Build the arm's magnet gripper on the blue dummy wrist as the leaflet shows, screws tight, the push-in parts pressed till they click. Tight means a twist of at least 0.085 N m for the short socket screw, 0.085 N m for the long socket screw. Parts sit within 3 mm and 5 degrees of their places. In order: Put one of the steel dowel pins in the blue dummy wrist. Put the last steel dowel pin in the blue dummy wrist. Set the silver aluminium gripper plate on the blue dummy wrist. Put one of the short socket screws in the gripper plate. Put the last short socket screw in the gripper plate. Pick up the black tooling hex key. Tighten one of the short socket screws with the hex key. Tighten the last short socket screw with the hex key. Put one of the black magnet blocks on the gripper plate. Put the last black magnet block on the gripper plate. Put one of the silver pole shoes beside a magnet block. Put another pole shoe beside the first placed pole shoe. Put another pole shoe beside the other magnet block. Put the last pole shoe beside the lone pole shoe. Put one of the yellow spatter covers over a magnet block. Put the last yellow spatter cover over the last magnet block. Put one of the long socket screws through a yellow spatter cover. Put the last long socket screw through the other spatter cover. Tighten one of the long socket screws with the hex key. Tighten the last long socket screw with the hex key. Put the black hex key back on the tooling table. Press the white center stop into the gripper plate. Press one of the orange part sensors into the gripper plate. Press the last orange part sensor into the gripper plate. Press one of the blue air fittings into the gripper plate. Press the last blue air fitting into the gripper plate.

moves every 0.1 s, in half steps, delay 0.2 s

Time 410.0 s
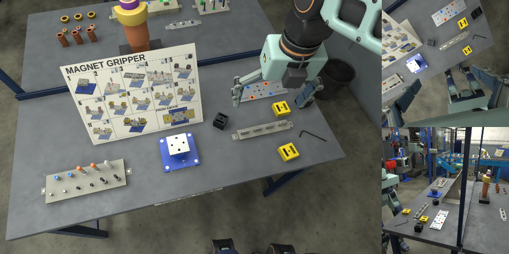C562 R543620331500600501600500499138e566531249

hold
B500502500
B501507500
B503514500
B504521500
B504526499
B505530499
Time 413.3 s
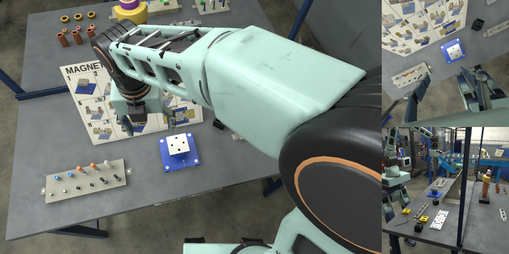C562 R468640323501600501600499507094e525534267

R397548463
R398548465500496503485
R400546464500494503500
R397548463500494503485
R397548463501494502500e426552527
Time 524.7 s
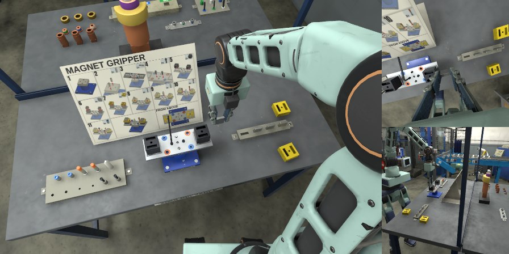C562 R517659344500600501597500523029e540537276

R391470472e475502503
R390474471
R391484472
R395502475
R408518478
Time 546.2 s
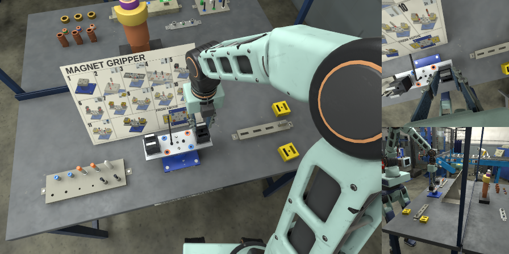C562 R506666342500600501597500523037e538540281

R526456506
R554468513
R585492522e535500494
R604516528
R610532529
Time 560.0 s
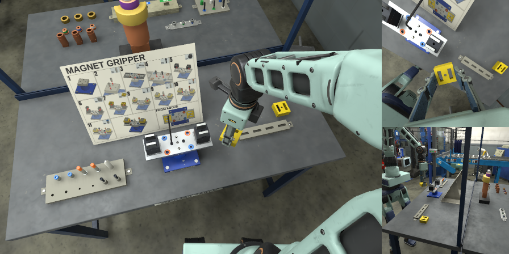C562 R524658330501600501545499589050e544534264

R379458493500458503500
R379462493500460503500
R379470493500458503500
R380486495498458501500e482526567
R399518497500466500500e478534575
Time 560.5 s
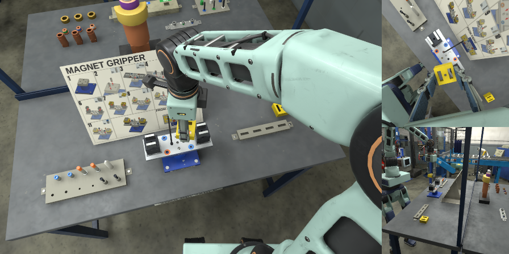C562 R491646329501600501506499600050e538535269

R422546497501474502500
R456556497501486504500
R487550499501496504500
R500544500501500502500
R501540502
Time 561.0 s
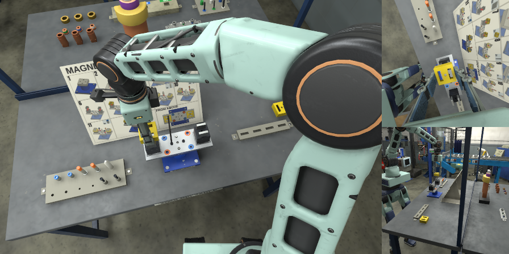C562 R466652329501600500477500597050e532543286

R500536500
R503530500
R502518499
hold
hold
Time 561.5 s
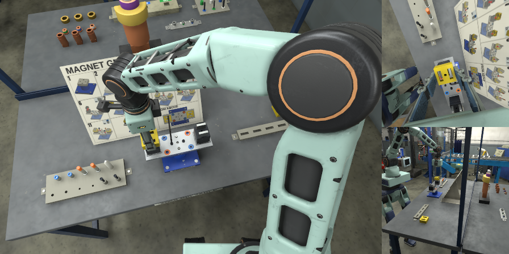C562 R466663329500600500477500597050e531546291

hold
hold
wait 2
R498506501
R498512501
R500514500
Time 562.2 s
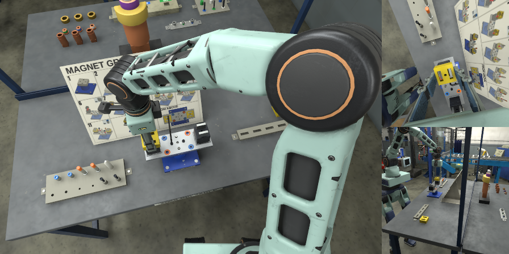C562 R467664329500600500477500597050e530546291

R502512499
hold
hold
hold
R500508500
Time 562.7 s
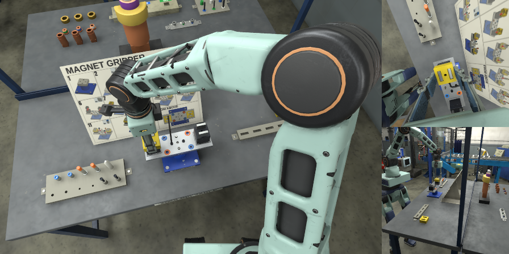C562 R467666329500600500477500597050e530547293

R500516500
R500520500
R500518500
R500510500
hold
hold
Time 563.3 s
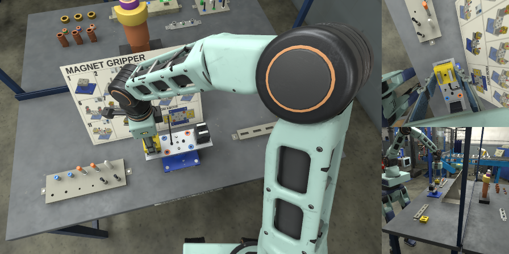C562 R467670329500600500477500597050e529549295

R500500500500498500514
R500500500500498500512
hold
hold
hold
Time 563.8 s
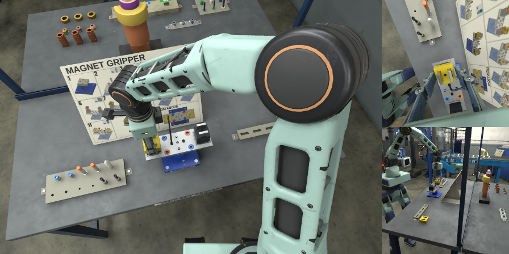C562 R467671329500600500477500597063e529549295

hold
R500476500
R500450500
R504424502500502500500
R515410507500506500500
R547428520500518500500
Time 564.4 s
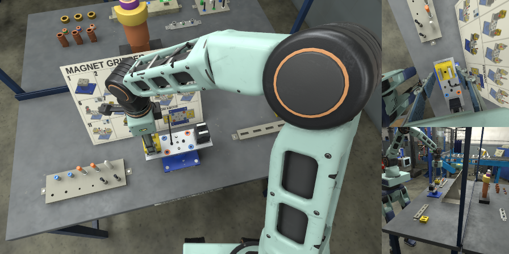C562 R467663329500600500477500597062e530547292

R579458534498530501500e541480465
R603488547497538500500
R616510552499542498503
R614524548499542498500
R612528550500544500503
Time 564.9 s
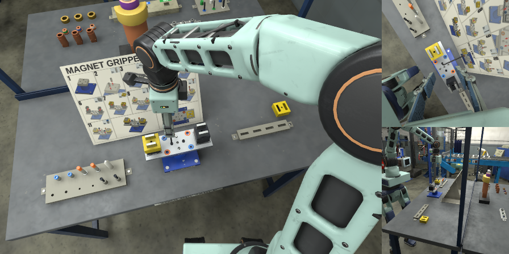C562 R489651338499600500505500600064e541540280

R611530551500542500500
R615530550500542497500
R615530550500542497500
R612530550502542499500
R612528550502542499500e542524524
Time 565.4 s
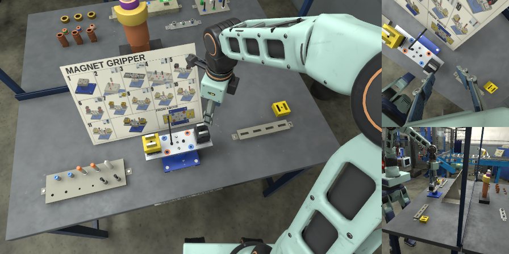C562 R518658350500600500541500591066e548542282

R615530550502544499503
R613530551502542499500
R613530551502542499500
R612530550502542499500
R612532550502542499500
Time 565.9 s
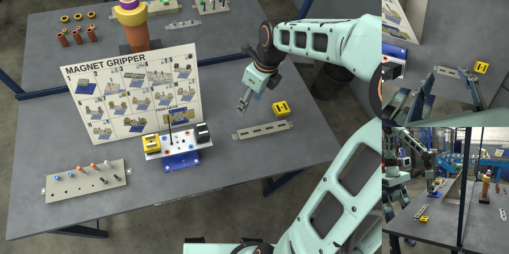C562 R550667363499600500574500567069e559549289

R612538550500542497500
R606546547500540497500
R585558540502532499503
R565568529502524499503
R537560517503514498500
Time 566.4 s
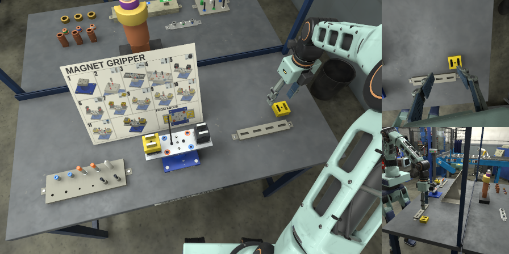C562 R580677375500600499594500534070e570562299

R510542507
R497520502502500499500
R497508500
hold
hold
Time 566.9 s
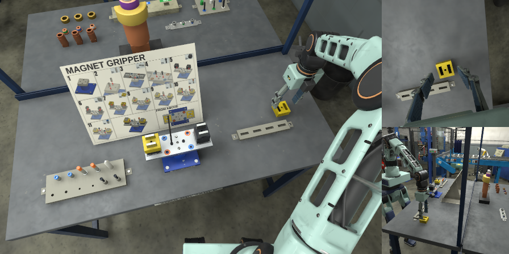C562 R587689378500600500597500525072e574573305

hold
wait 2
R500512500
R500526500
R500534500
R498530501
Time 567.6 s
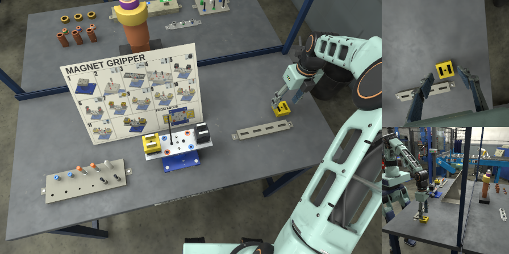C562 R587690378500600500597500525072e574573305

R498528501e509518506
R500522500
R502514499
hold
hold
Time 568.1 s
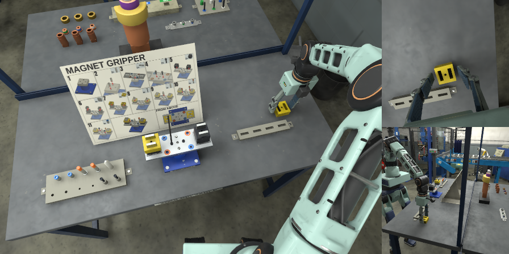C562 R587699378500600500597500525073e576578307

R500498500500500500471
hold
R500500500
hold
hold
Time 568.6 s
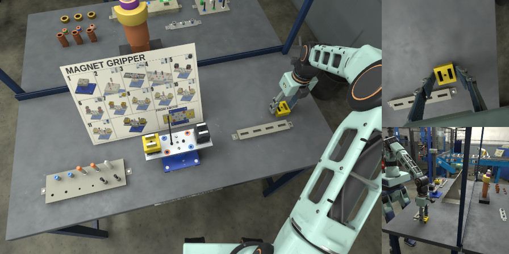C562 R587699378500600500597500525058e576578307

hold
hold
hold
R496480498500498500500
R488456494500494500500
R466438483500482500500
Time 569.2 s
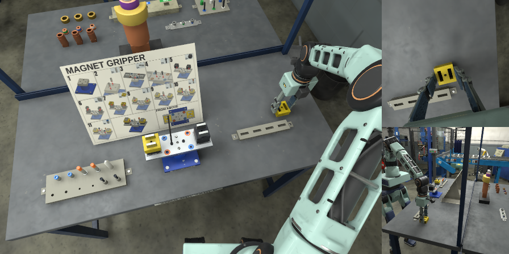C562 R587698378500600500597500526050e576578307

R441430469500466500500
R420432457500454500500
R408440451498448501500
R401448448497446500500
R398450448497444500500
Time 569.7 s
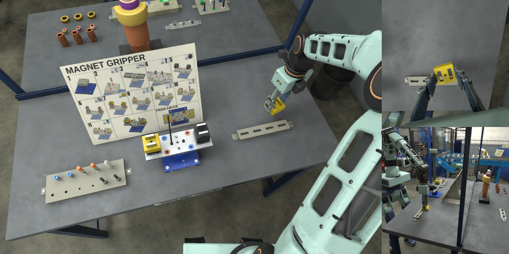C562 R572682370501600501586499551050e571563299

R401452448498444501500
R401454448498444501500
R401454448498444501500e476464463
R398452448498444501500e477470465
R398452448498444501500e471472464
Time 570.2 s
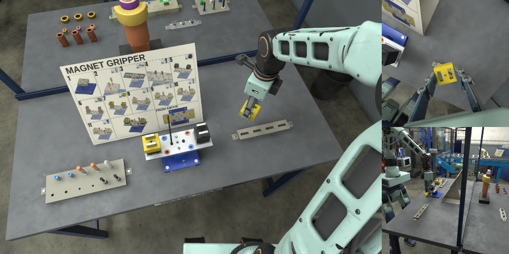C562 R545668357501600501548498588050e560548287

R398456448497444502500
R398464448497442502500
R401474448498444501500
R422502460498458501500
R443526472498470501500
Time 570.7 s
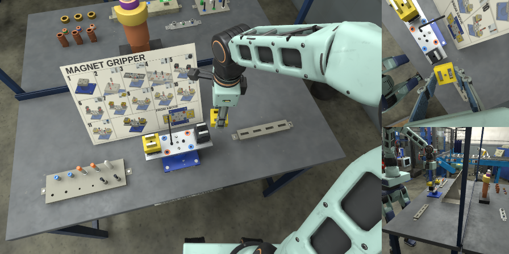C562 R517657343501600501496499600050e552541278

R472536488498484501500
R492532496
R499518498
hold
hold
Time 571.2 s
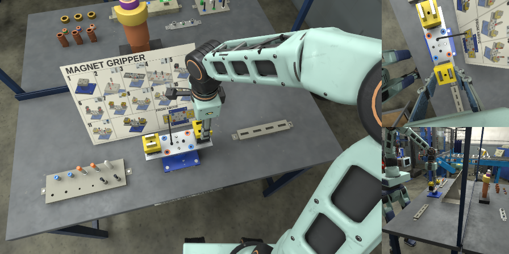C562 R506663338501600500477500597050e549542282

hold
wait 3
R500506500
R500512500
R498514501501500502500
R498512501
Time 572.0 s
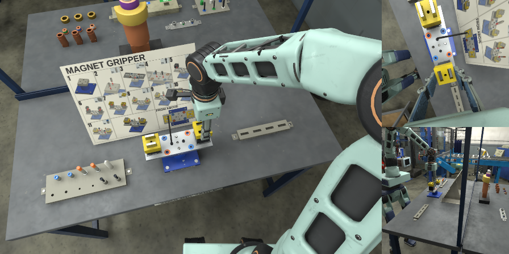C562 R506664338501600500477500597050e549542282

R500508500
hold
hold
hold
R500508500
R500516500
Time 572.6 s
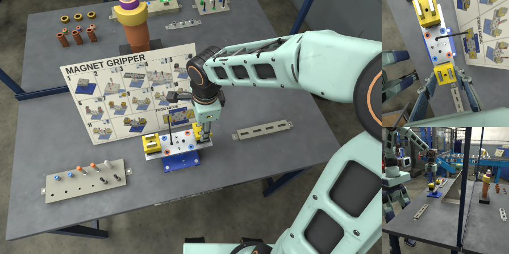C562 R506666338500600501477499597050e550543283

R500518500
R502516499
R502510499
R500504500
hold
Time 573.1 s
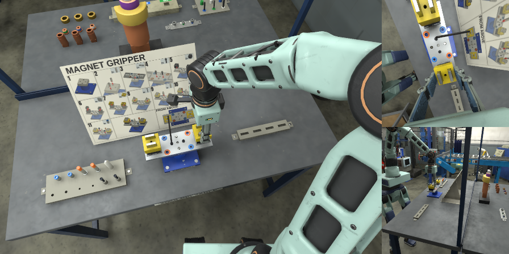C562 R506670338500600501477499597050e550544286

hold
R500502500500500500515
R500502500500500500512
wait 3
R500500500
hold
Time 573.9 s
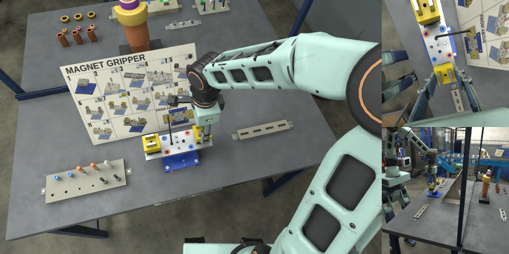C562 R507670338500600501477499597054e549544286

hold
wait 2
R500480500
R500456500
R497428500
R490416497498504501496
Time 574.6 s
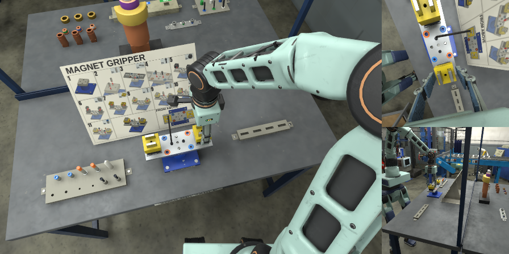C562 R506669338500600501477499597062e549544285

R468426486498518501500
R440450472499534498491
R412478460499548498500
R396502455500558500494e457500509
R393516451498562501500
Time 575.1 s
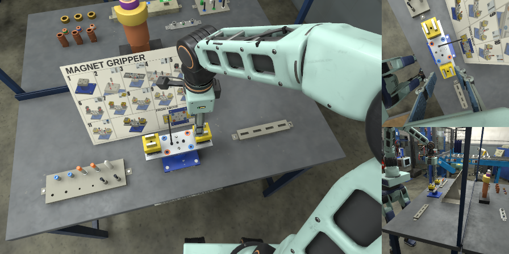C562 R500651335500600501490499600053e544537273

R397524453498560501494
R396526455501558502500
R393526454501560502495
R393524451498560501500
R397526453500558503494
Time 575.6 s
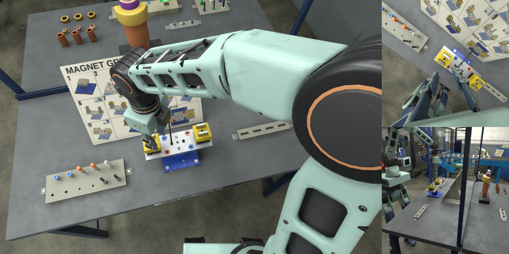C562 R470655323500600501544499590041e530539278

R396530452501560502500
R397532453501560502495
R401544455501556502500
R413556462501550502500
R435566471500538503500
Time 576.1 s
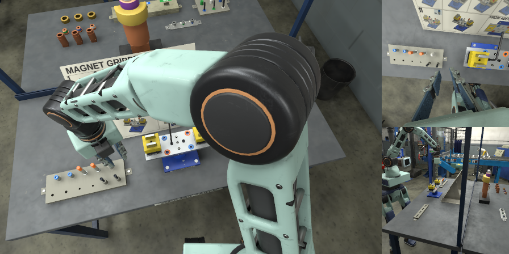C562 R441662311500600500586500551026e509545284

R461570484500522503500e453538517
R484560495500510503500e471528518
R496546498e484520512
R500534500501500502500e491514509
R501528502
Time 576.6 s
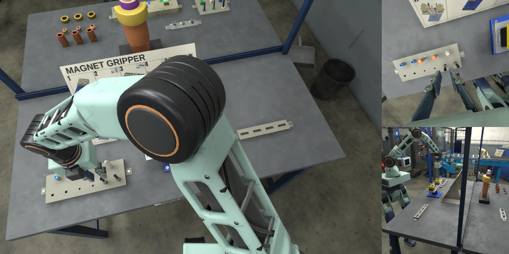C562 R425680305500600500597500523026e492556288

R501518502
hold
hold
hold
hold
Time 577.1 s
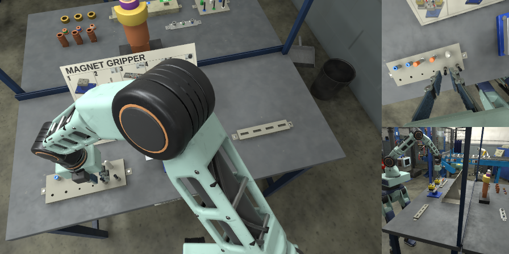C562 R425686305500600500597500523026e490559289

hold
hold
R500500500500500500474
hold
hold
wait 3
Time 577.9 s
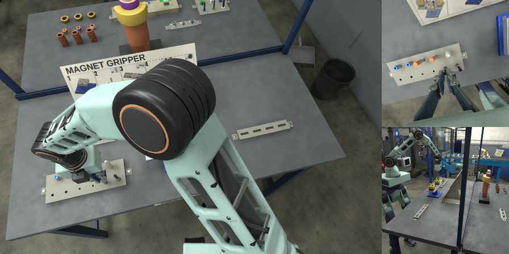C562 R425686305500600500597500523008e490559289

hold
hold
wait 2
R500478500
R500452500
R503422500
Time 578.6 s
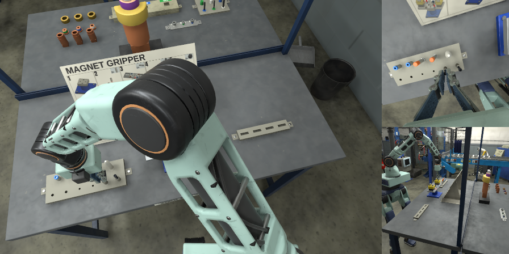C562 R425684305500600500597500523008e491558289

R508402504
R531398515
R556404526
R579424534
R594440541
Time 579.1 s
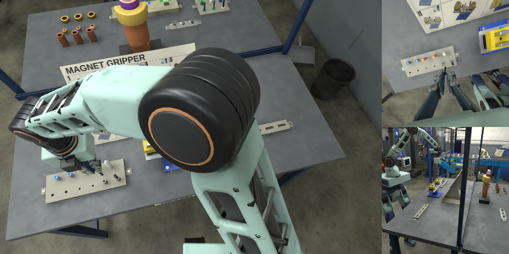C562 R430662307499600501597501524008e500549283

R600452546
R604460548
R603464547
R606464547
R606464547
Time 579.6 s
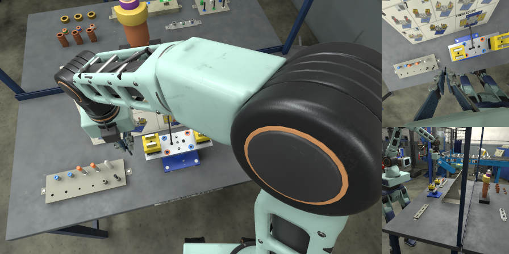C562 R457647318499600501597501523008e519537273

R607466549
R607468549
R606474547
R603488547
R599504545
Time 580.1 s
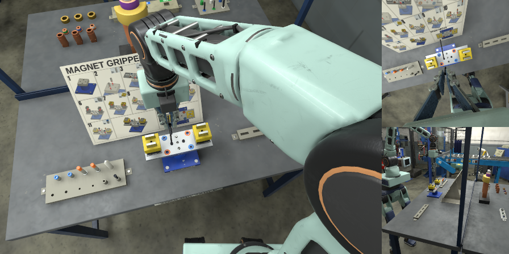C562 R486637330499600501597501523008e529533262

R575530535
R542550521
R516550508
R504540502e508506521
R500534500
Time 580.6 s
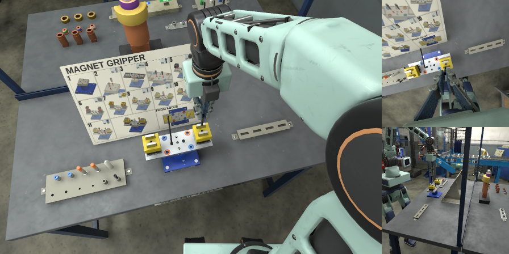C562 R506644339500600500597500523008e534533265

R500528500
R499516498
R499504498
hold
hold
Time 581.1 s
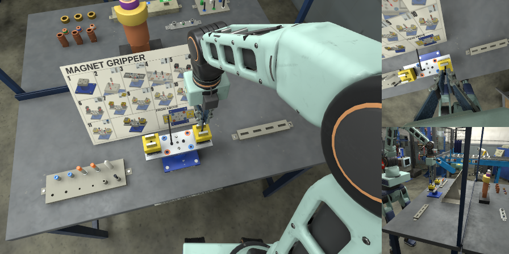C562 R507651338500600500597500523008e535535269

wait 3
R500504500
R500510500
R500512500
R500510500
R500510500
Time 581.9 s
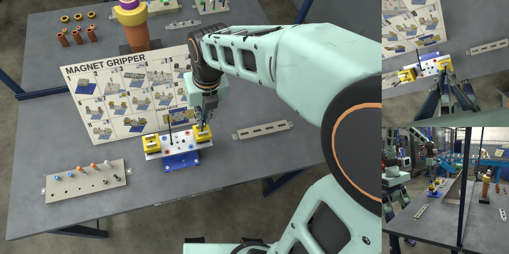C562 R507652338500600501597500523008e535535270

R500510500
hold
hold
hold
R502508499
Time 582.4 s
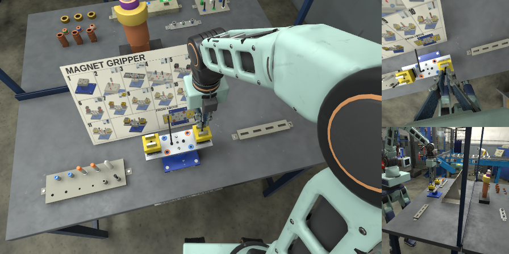C562 R506654339500600500597500523008e535536271

R500518500
R500524500
R500522500
R500522500
R500518500
R500512500
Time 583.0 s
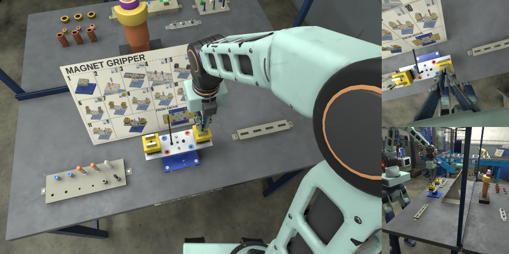C562 R507659338500600500597500523008e535537274

hold
hold
hold
R500500500500500500514
R500500500500500500509
